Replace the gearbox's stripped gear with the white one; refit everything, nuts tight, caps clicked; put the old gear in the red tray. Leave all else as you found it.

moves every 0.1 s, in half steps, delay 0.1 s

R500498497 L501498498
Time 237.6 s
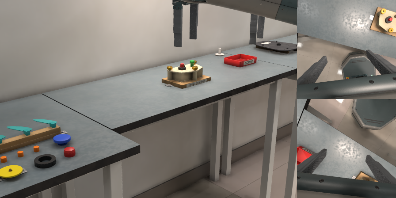C520 R610587663500600500456500410128e674532717 L531572585500600500544500590128e527516501

R487498494500518500500 L498498487
R464498490500544500500 L492498469
R429498482500568500500 L481498442
R396500474500582500500 L472500418
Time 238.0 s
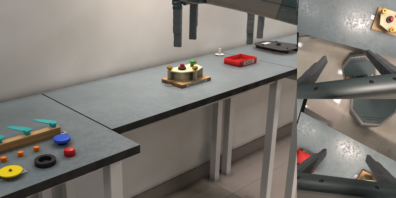C520 R605587662500600500441500419128e669532716 L530572582500600500544500590128e527516497

R373500470500588500500e373488470 L467500401
R361502468502590501500e368488464 L463500392
R358504469502590501500e367486455 L464498391
R357504467502590501500e371488451 L466498392
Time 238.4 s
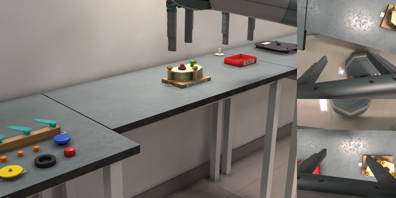C520 R584587658501600500410501456128e649530711 L524572566500600500544500590128e528519482

R356506469502590501500e378488446 L470498406
R356506469500592503500e380494440 L476498424
R356510469500592503500e383498434 L483498449
R357512470500590503500
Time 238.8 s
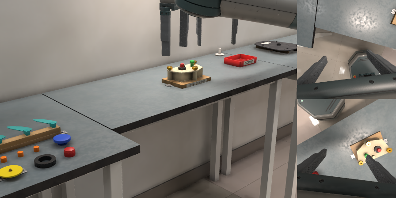C520 R562588653501600499400501504128e630528702 L519572553500600500544500590128e531521470

R359518471502590501500
R359526471503590503500 L501498496
R377532474503590503500
R406536480502590504500
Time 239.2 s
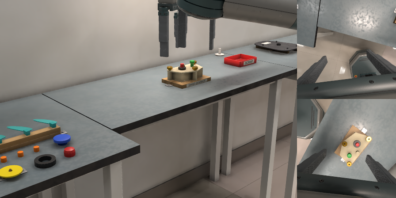C520 R539592648501600500414501551128e613529690 L519572551500600500544500590128e531521469

R442530490502574504500
R471518497500548503500
hold
hold
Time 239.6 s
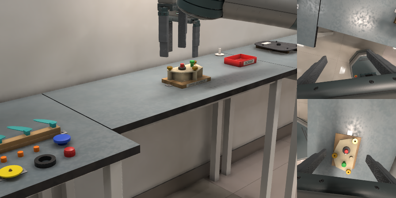C520 R532596647501600500435501576128e608531686 L519572551500600500544500590128e531521469

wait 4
L504498501
R504496501 L504496501
hold
L504496501
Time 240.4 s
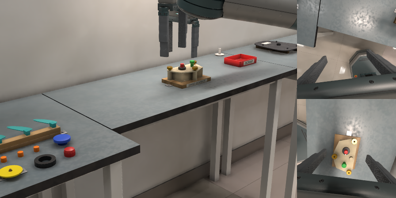C520 R532596647500600500435500576128e608531686 L519572551500600500544500590128e531521469

R504498501
hold
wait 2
R503514500500500500460
R504528501500500500460
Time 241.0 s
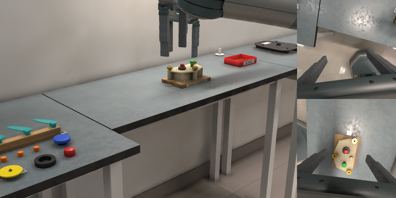C520 R532596647500600500435500576128e608531686 L519572551500600500544500590128e531521469

R506542500500498500460
R506544502502498501460
R504540501502498501460
R504534501500500500480
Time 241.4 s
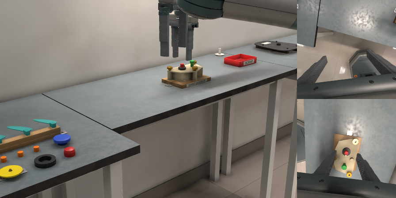C520 R533602647500600500435500576040e608535687 L519572551500600500544500590128e531521469

R503528500
R503524500
hold
R503508500
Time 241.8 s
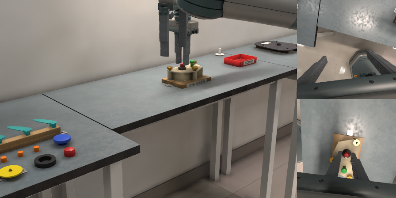C520 R533607647501600500435500576030e608538687 L519572551500600500544500590128e531521469

hold
hold
hold
R502498501500500500470
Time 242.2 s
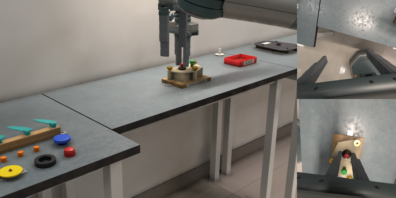C520 R533608647500600500435500576030e608538687 L519572551500600500544500590128e531521469

hold
R503498500
hold
R503496500
R503490500
R503480500
R503472500500500503500
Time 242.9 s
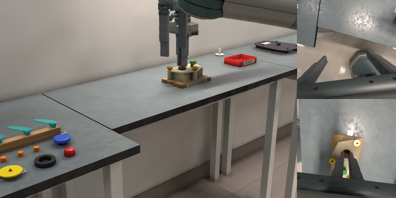C520 R533608647501600500435500576014e608538687 L519572551500600500544500590128e531521469

R504464495
R508462470
R512486439500500500500
R515512405e466504466
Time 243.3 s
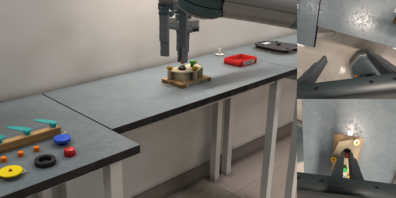C520 R533603645499600500435499576014e608535686 L519571551500600500544500590128e531521469

R519536385e458512456
R523560378e457528452 Le498502506
R522578385
R517588409
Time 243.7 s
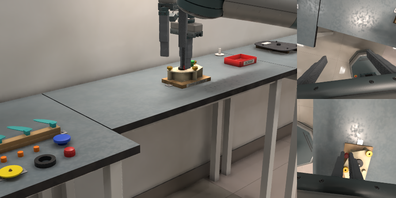C520 R536609628500600501435500576014e602538680 L519572551500600500544500590128e531521469

R513590435
R509572465
R506548484
R504524495
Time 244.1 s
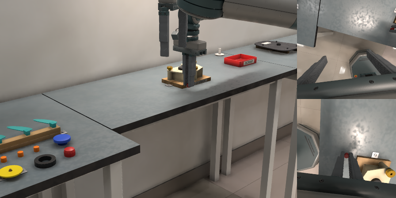C520 R537623617500600500435500576014e599545676 L519572551500600500544500590128e531521469

hold
hold
hold
R503500500500500500530
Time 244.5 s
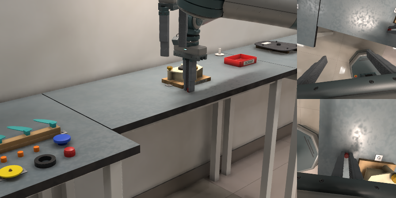C520 R537625617500600500435500576014e599546676 L519572551500600500544500590128e531521469

hold
hold
hold
R502494501
R502478501
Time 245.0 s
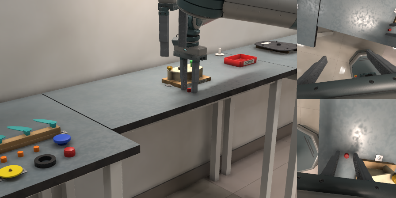C520 R538625617500600500435500576044e598546676 L519572551500600500544500590128e531521469

R500456503
R500432516
R497416534
R493414560
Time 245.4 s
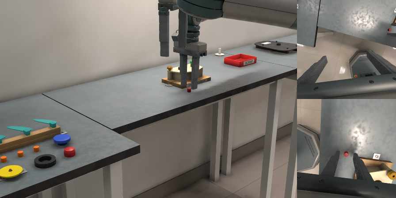C520 R537620617500600500435500576044e599544676 L519572551500600500544500590128e531521469

R490420583
R488436600
R486450609
R486470612
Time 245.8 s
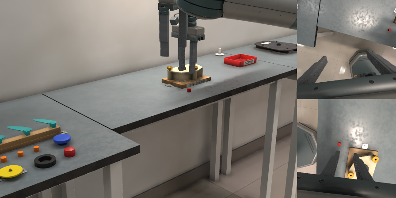C520 R535607631500600500435500576044e604536683 L519572551500600500544500590128e531521469

R487490605
R490516576
R496536544
R500542518
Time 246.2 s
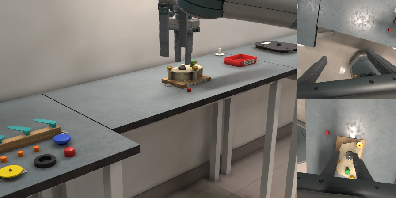C520 R533606646500600499435501576044e608537687 L519572551500600500544500590128e531521469

R500534506
R503520500
R503508500
hold
